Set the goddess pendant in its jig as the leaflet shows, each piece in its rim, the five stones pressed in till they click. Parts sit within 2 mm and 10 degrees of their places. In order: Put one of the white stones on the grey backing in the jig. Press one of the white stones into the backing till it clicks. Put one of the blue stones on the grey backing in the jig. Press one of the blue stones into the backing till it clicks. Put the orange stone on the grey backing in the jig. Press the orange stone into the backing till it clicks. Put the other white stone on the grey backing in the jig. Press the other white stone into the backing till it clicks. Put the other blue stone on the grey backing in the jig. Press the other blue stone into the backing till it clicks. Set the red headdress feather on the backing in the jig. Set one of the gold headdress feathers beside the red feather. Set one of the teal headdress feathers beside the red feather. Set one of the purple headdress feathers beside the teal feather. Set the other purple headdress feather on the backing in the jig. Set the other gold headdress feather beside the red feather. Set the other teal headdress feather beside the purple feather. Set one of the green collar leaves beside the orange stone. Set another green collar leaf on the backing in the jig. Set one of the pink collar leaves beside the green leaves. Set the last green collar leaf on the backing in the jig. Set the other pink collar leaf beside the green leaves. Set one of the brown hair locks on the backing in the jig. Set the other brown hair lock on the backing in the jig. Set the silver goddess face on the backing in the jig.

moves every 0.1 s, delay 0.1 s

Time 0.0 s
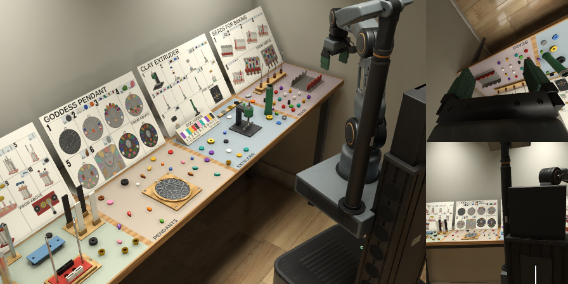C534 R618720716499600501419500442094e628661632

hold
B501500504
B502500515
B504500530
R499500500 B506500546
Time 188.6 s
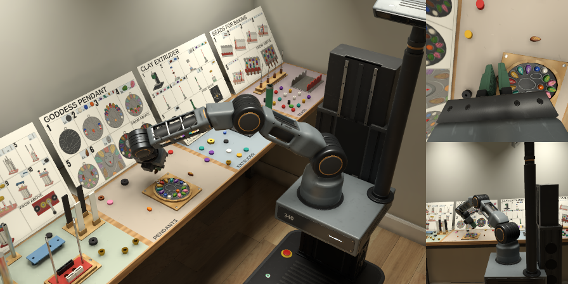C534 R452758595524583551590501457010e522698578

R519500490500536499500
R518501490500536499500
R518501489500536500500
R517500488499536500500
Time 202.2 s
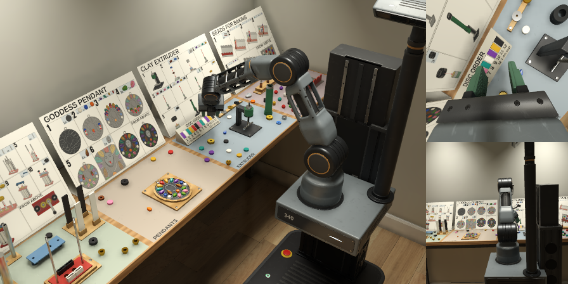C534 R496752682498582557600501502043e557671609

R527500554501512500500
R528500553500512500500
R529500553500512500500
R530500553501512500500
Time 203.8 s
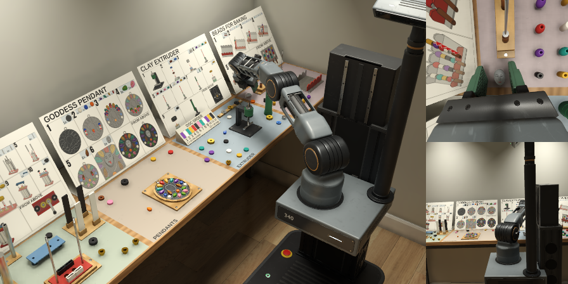C534 R537765751527582550587502450043e559711651

R499503500
hold
R500501500
hold
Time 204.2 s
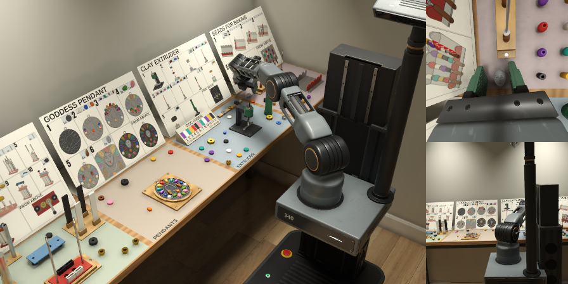C534 R537766751527582550587502450043e559711651

hold
R500503499500502500492
R501506498500504499500
R501508499
R500507500500502500500
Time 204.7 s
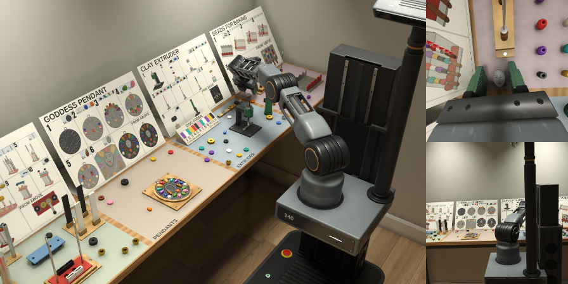C534 R537768751530582549585501447036e558712651

R500505500
R500503500
hold
hold
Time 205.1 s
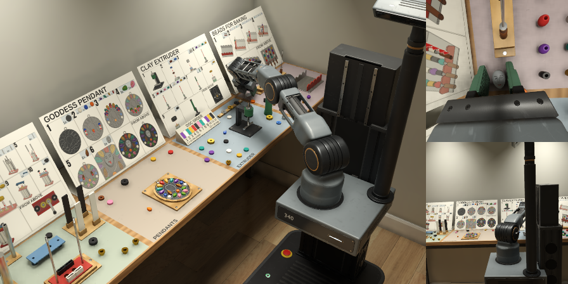C534 R537770751530582549584501446035e558714651

R500500500500499500490
hold
hold
hold
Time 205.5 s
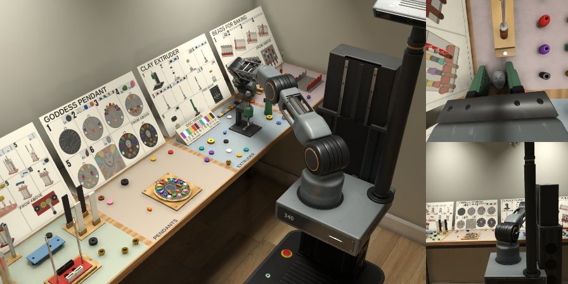C534 R537770751530582549585501447035e558713651

hold
hold
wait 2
R500495500
R500489499
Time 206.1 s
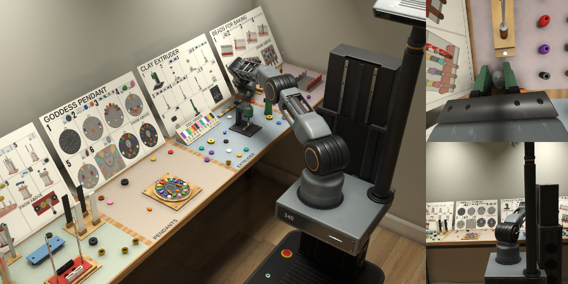C534 R537769751530582549585501447026e558713651

R497478494500499500500
R493469487500497500500
R487462475500494500500
R482461464499491500500
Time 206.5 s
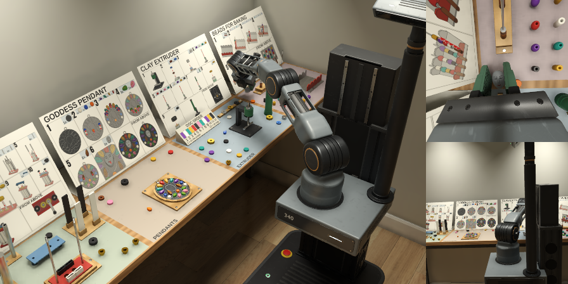C534 R533755743526582551588501452026e559701646

R477467454499488500500
R474476449500486500500
R473487446500486500500
R473495445499486500500
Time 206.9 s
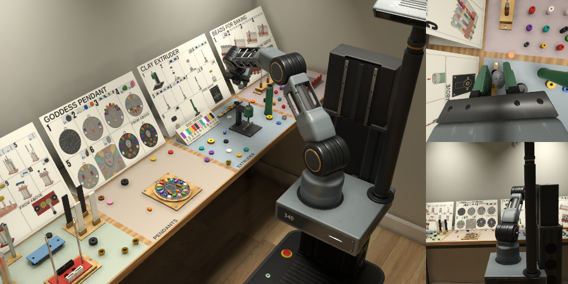C534 R524746724517582555595501468026e560681629

R472499445499486500500
R472500445499486500500
R472501446499486500500
R472501445499486500500
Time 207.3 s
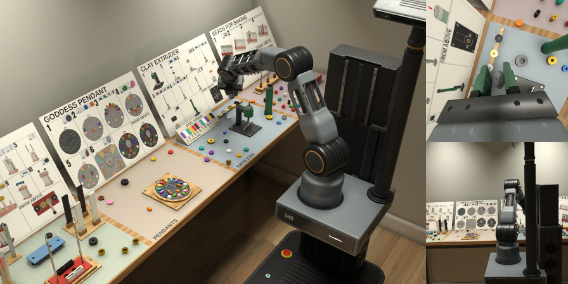C534 R513746700506582557599501489026e562671614

R472500445499486500500
R472500445500485500500
R472501444500485501500
R472501445499486500500
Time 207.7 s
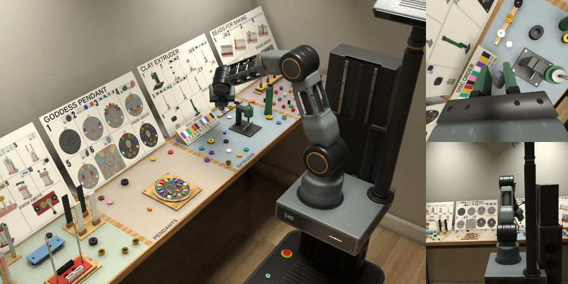C534 R502746676493582557599501510026e565666603

R471500444499486500500
R471500445499486500500
R472501444499485500500
R472501445499485500500
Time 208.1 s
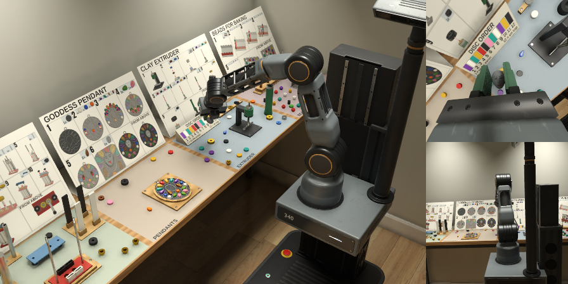C534 R490746652482582554595501531026e567664595

R471500444500486500500
R472501443500486500500
R472501444499485500500
R471500444499485500500
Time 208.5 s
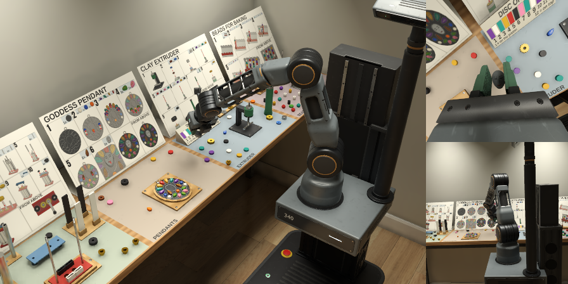C534 R479745628471582549586501550026e566663589

R471502444499486500500
R471506443499485500500
R472511443499485501500
R473517444500486501500
